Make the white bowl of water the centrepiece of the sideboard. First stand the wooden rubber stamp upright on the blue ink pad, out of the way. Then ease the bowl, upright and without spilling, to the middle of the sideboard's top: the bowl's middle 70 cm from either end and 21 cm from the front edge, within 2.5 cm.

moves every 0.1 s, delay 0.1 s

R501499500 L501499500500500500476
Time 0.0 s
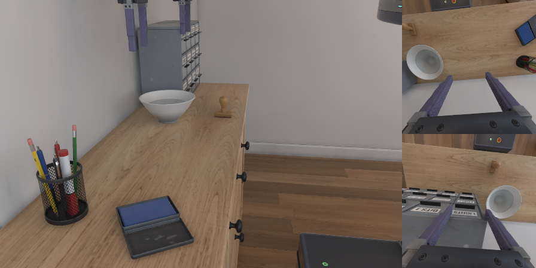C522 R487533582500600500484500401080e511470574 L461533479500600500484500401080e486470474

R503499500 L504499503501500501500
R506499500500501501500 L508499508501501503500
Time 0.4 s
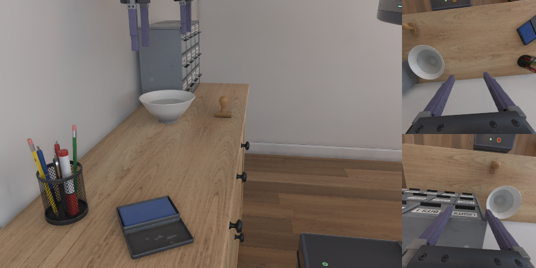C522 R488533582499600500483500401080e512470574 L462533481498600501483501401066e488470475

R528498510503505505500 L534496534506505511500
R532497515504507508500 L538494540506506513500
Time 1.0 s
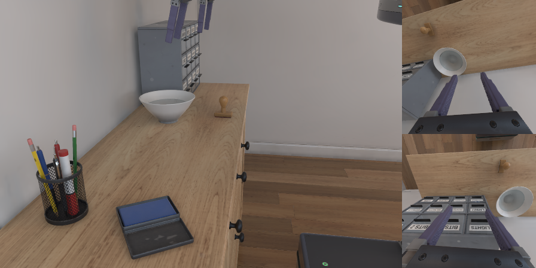C522 R504532591484598509470504405080e535470576 L483530503473595514471506405056e520470485

R519492524505507512500 L539486541506506514500
R518490524505507512500 L539484541506506514500
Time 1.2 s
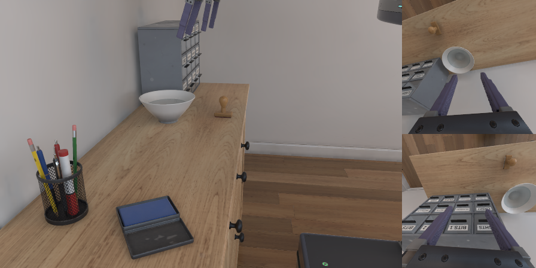C522 R507531596477597513465504406080e543470578 L490528511465592519466507406056e532470489

R516489524505507512500 L538483540505506515500
R514488524505507512500 L538482539505505515500
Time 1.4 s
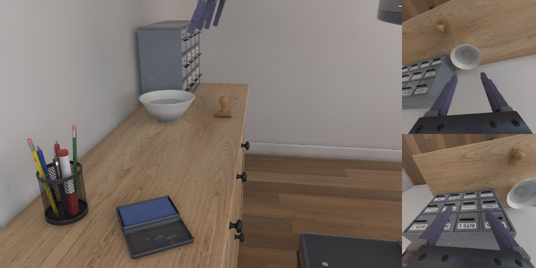C522 R511529601470594517461504408080e551470579 L498525520457587524462506408056e544470493

R512487524505506512500 L538481539505505514500
R511486522504505512500 L538480539505505514500
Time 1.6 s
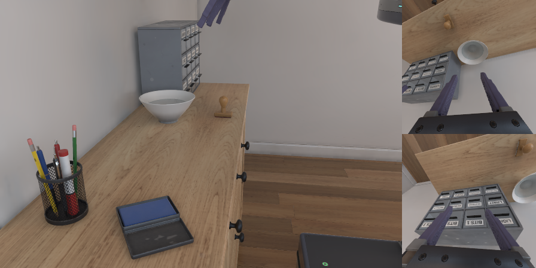C522 R513527606463590521456503410080e557470581 L505522528449582527459505409056e556470497

R510487519504505510500 L535480536504505514500
R508489516503504509500 L531481531503504512500
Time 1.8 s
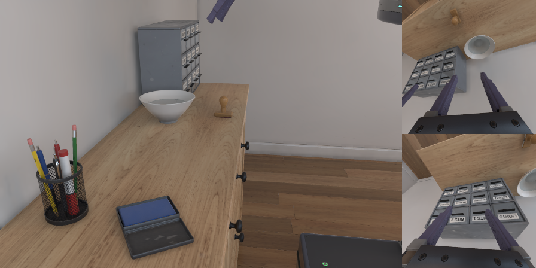C522 R515525610456586525453502412080e563470582 L512518536442576531455503411056e566470501

R505492512502503506500 L523485524503503509500
R503494507501501504500 L515489516502502506500
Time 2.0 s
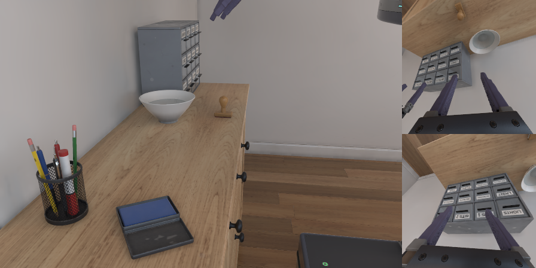C522 R517523613452584528450500413080e567470583 L518514542437570534453501412056e575470504

R501496503501501502500 L508493508501501503500
L503497503
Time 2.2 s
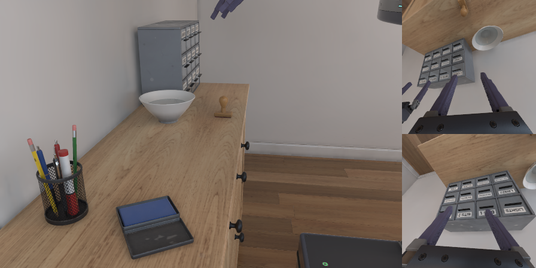C522 R517522614451582528450500413080e569470584 L521513544435567535452500412056e579470505

hold
hold
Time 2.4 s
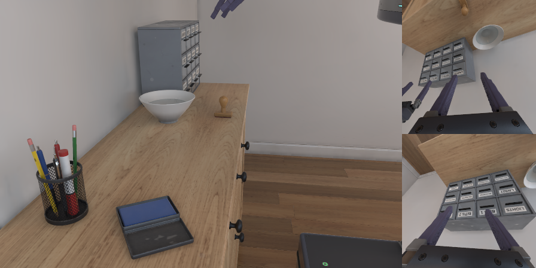C522 R517522615451582529449500414080e570470584 L521512545435567536452500412056e580470506

L500499499
hold
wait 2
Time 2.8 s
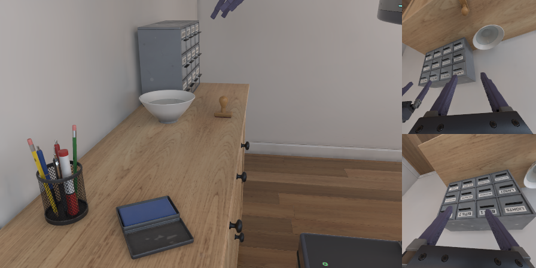C522 R517522615451582529449500414080e570470584 L521512545435567536452500412056e580470506

L500499498500500501500
hold
hold
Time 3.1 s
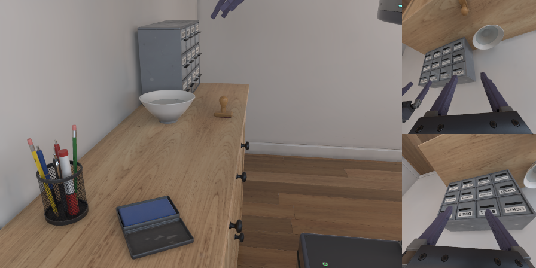C522 R517522615451582529449500414080e570470584 L521512545435567536452500412056e580470506

L500499499501500500500
R500499499
L500500500
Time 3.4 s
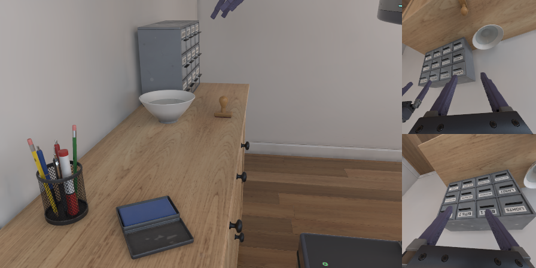C522 R517522615451582529449500414080e570470584 L521512545435567536452500412056e580470505

R500502499e501503499 L500502500e500503501
R500506499e501508500 L500506500e500508500
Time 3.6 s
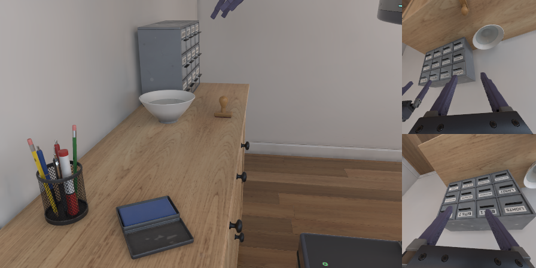C522 R517522614451582529449500414080e570470584 L521512545435567536452500412056e580470505

R500511499e501512500 L500511499e500512500
R500515499e501517500 L500516499e500517500
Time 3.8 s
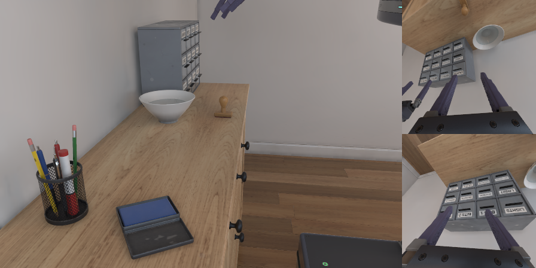C522 R517523614451582529449500414080e570471584 L521513545435567536452500412056e580471505

R500520499e501521500 L500521499e500521500
R500524499e500524501 L500525499e499524501
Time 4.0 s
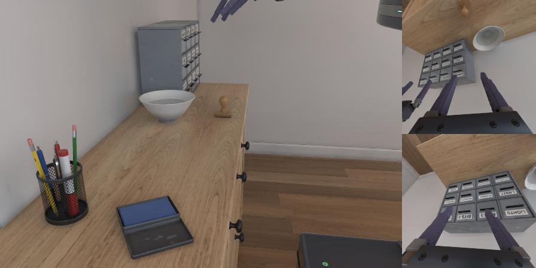C522 R517526614451582529449500414080e570474584 L521516545435567536452500412056e580474505

R500528499e498525502 L500529499e498525502
R500530500e497524503 L500530500e497524502
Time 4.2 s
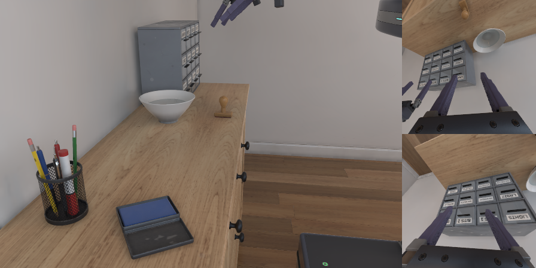C522 R517531614451582529449500414080e570479583 L521521545435567536452500412056e580479505

R500529500e497524502 L500529500e498524502
R500527500e500524501 L500527499e499524501
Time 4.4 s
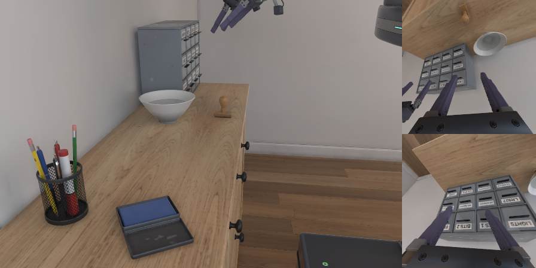C522 R517536614452583528449500414080e569484584 L521527545436568536452500412056e580484506

R501528499e500524500 L500527499e499524501
R500527499e500524500 L500527499e499524501
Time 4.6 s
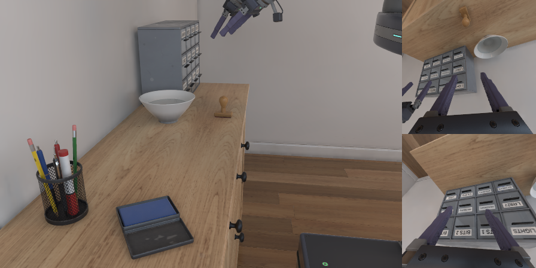C522 R517541614452583528449500414080e569489584 L521532545436568536452500412056e580489506

R500527499e500524500 L500527499e500524501
R500527499e500524500 L500527499e500524501
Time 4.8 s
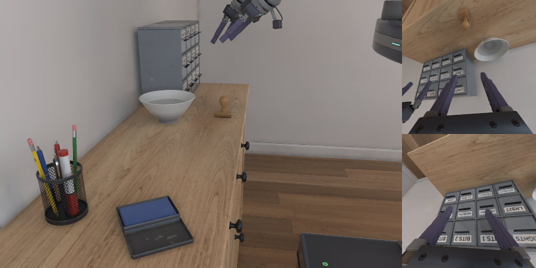C522 R518546614452583528449500414080e569494584 L521537545436568536452500412056e579494506

R500527499e500524501 L500527499e500524501
R500527500e500524501 L500527500e500524501
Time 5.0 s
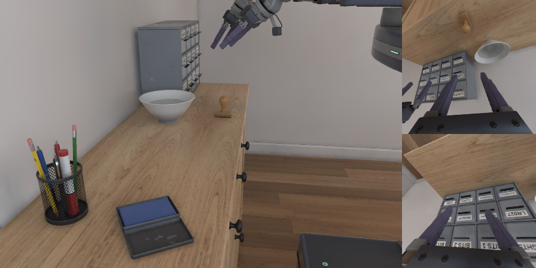C522 R517551614452583528449500414080e569499584 L521542545436568535452500412056e580499506

R500527500e500524501 L500527500e500524501
R500527500e500524501 L500527500e500524501
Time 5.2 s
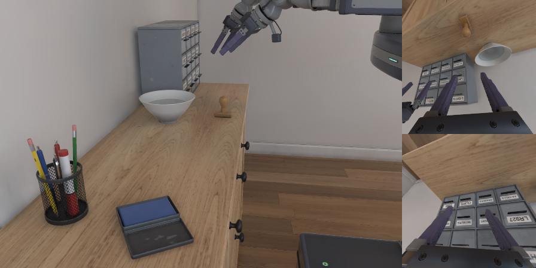C522 R517556614452583528449500414080e569504584 L521547545436568535452500412056e580504506

R500527499e500524500 L500527499e500524500
R500527499e500524500 L500526499e500524500
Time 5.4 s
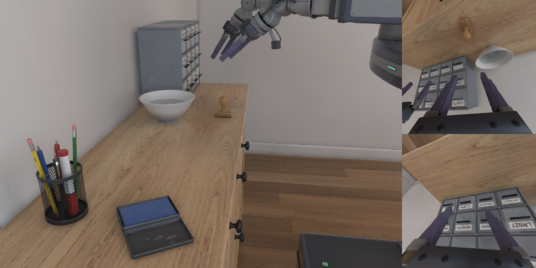C522 R517561614452583528449500414080e569509584 L521552545436568535452500412056e579509506

R500527499e500524500 L500527499e500524500
R500527500e499524501 L500527499e499524501
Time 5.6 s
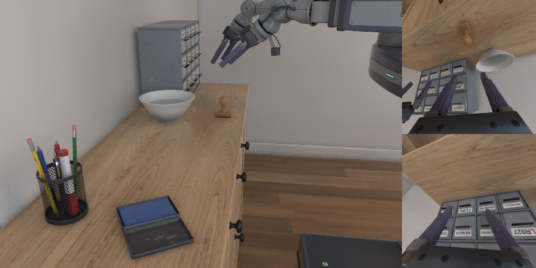C522 R517566614452583528449500414080e569514584 L521557545436568536452500412056e580514506

R500527500e500524501 L500527500e499524501
R500527500e500524501 L500527500e500524501
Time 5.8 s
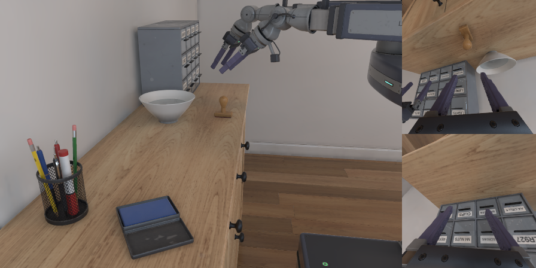C522 R517571614452583528449500414080e569519584 L521562545436568536452500412056e580519506

R500527499e500524500 L500527500e500524501
R500527499e500524500 L501526499e500524500
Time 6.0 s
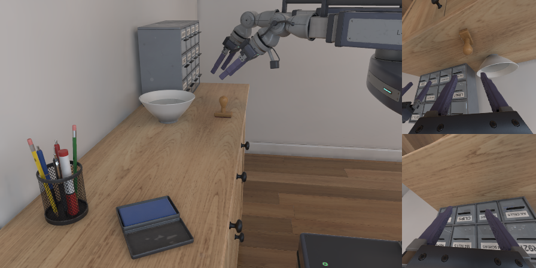C522 R517576614452583528449500414080e569524584 L521567545436568536452500412056e579524506

R500527499e500524500 L501526499e500524500
R500525499e501524500 L500525499e501524500
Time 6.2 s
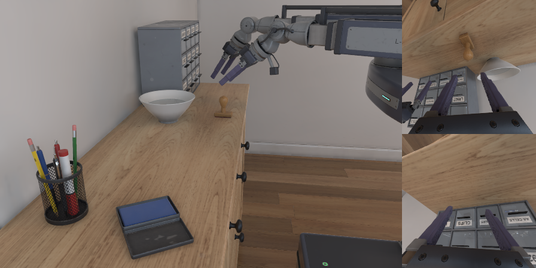C522 R517581614452583528449500414080e569529584 L521572545436568536452500412056e580529506

R500521499e504524498 L500521500e502524499
R500516500e503519499 L500516499e502519499
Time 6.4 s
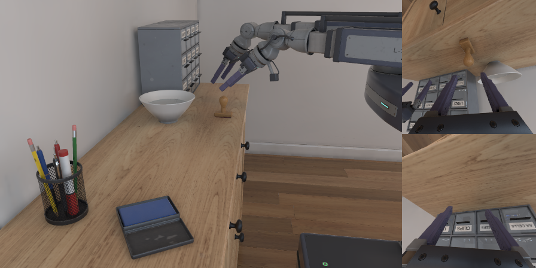C522 R517586614452583528449500414080e569534584 L521577545436568536452500412056e580534506

R500510500e502512500 L500510499e501512499
hold
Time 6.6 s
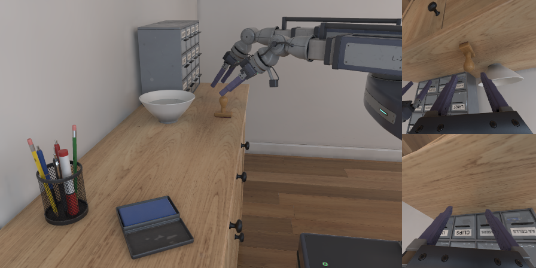C522 R517590614451582529449500414080e570539583 L521581545435567536452500412056e580539505

L500500500
hold
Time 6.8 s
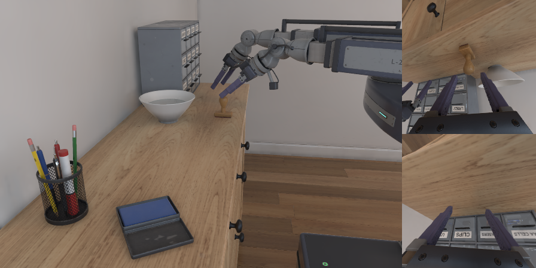C522 R517591614451582529449500414080e570540584 L521582545435567536452500412056e580540505

hold
hold
L499502500499500499500
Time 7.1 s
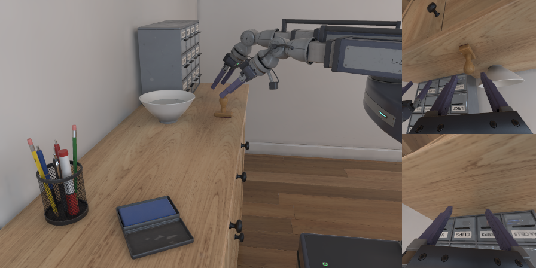C522 R517591614451582529449500414080e570540584 L521582545435567536452500412056e580540505

L498504500498500498500
L496509501497500495500
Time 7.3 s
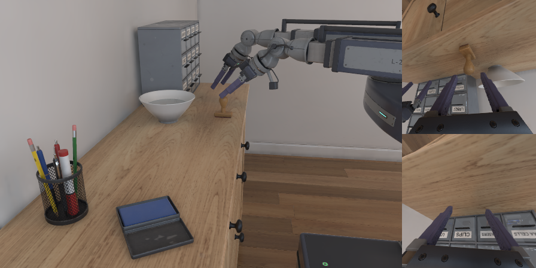C522 R517591614451582529449500414080e570540584 L521582545435568536452500412056e580540506

L495513502496500493500
L494515503495500491500
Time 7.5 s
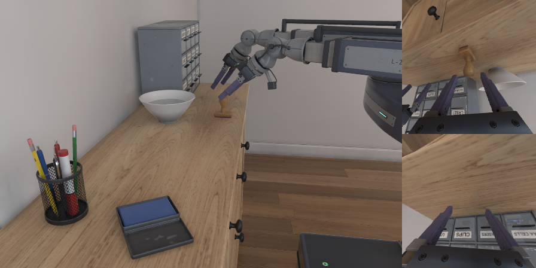C522 R517591614451582529449500414080e570540584 L520584545438571534452500412056e578540507

L493516503494500490500
L494515503495500490500
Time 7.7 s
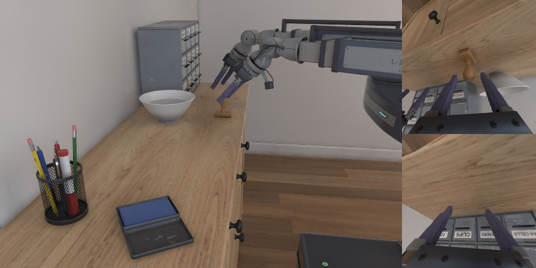C522 R517591614451582529449500414080e570540584 L519587546443576531452500413056e574540509

L495512502496500492500
L497508501497500494500
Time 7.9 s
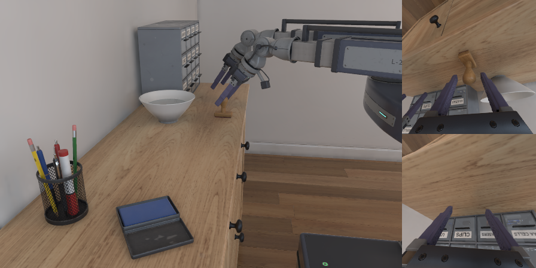C522 R517591614451582529449500414080e570540584 L517590547448580529452500413056e570540512

L498504500498500497500
L499501500
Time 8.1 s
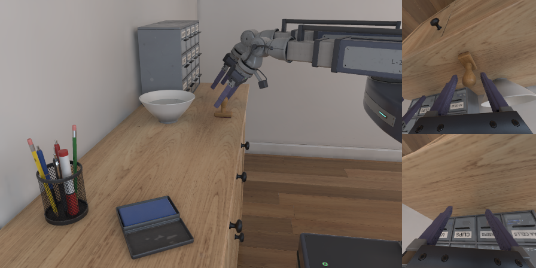C522 R517591614451582529449500414080e570540584 L517592547451583527452500413056e567540513

hold
L500500499500500500500
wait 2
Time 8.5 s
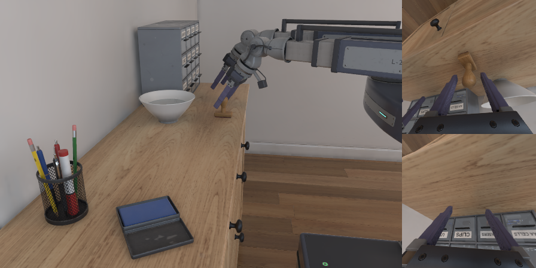C522 R517591614451582529449500414080e570540584 L517592547452583527452500413056e566540514

L500499500500500500466
hold
hold
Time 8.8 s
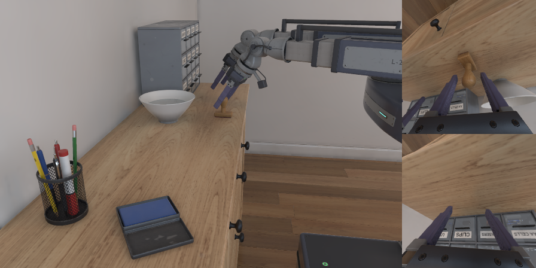C522 R517591614451582529449500414080e570540584 L517592547452583527452500413056e566540514

hold
hold
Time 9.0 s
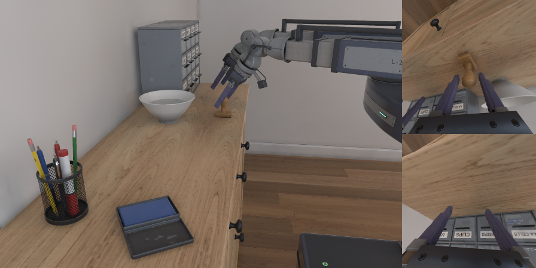C522 R517591614451582529449500414080e570540584 L517592547452583527452500413042e566540514

hold
hold
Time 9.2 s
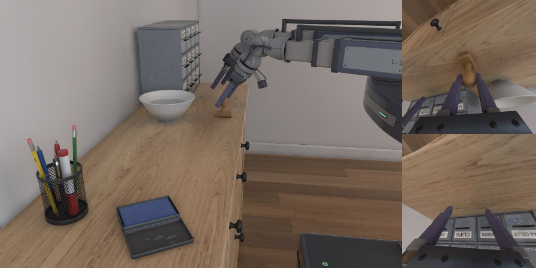C522 R517591614451582529449500414080e570540584 L517592547452583527452500413030e566540514

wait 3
R501496499 L500497499
R501490499e501491500 L500490499e500491500
